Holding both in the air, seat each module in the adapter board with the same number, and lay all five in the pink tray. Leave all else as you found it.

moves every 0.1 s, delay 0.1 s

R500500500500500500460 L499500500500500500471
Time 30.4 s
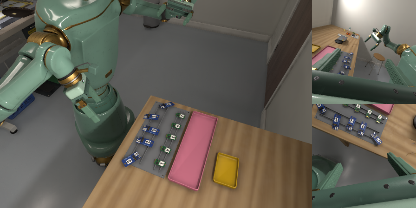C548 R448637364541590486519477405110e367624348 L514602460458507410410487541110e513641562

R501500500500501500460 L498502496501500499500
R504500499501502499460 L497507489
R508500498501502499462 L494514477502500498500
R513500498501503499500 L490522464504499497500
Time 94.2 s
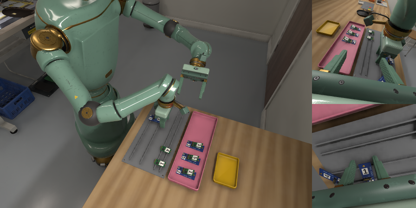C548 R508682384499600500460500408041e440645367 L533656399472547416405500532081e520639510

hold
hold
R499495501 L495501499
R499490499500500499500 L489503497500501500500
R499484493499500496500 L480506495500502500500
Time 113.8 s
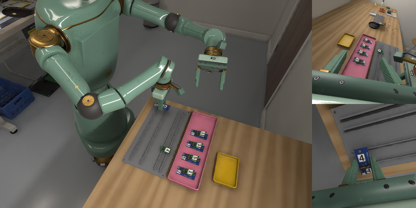C548 R506676402501600501460501408030e444631364 L549638392481546413402500521081e521625499

R499512501500501500500
R499509500
R500506500500500500500
R500504500500500500511
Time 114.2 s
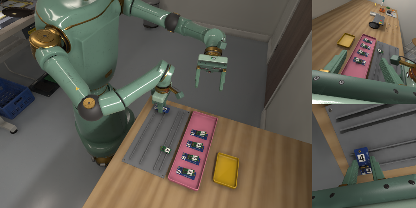C548 R505681402501600501460501408030e443634364 L549639392481546413402500521081e521625499

hold
hold
hold
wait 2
R499495501 L493503502500501500500
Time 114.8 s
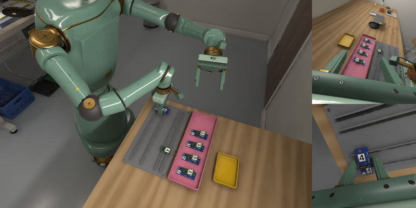C548 R505681402501600501460501409041e443634364 L549639392481546413402500521081e521625499

R499490499 L486509504500502500500
R497487490499500497500 L475517507500503500500
R495487478497500493500 L467522510501504500500
R495485464495501490500 L462526511501505500500
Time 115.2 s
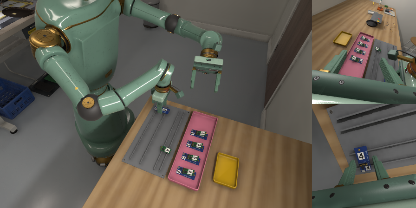C548 R505677399504600500460501408041e440632361 L542644394478546414403500524081e522631506

R497484454494501489493e471502481 L461526511500505500500e495527519
R501487449494501488500e470505483 L462528511500504500500
R504490448494501488500 L463528510500504500500
R506493447494501487500 L463529510500505500500
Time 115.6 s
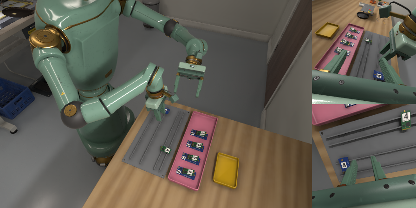C548 R504671379520598492459501409034e427633353 L526656399474547416405500530081e520642514

R508497446494501487500 L464530510500505500500
R510502447494501487500 L466531510500505501500
R511507451493501487500 L469532509501504500500
R508511466494501489500 L479525506500504500500
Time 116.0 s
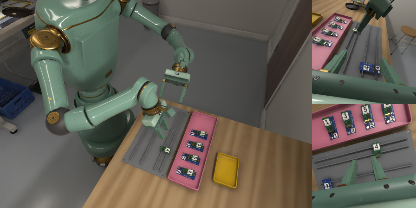C548 R508671356537591483458501409034e417637351 L510669403468547418407500537081e516651519

R504512482495500491500 L488517504500503500500
R502507493 L496509502
R501502499499500498500
hold
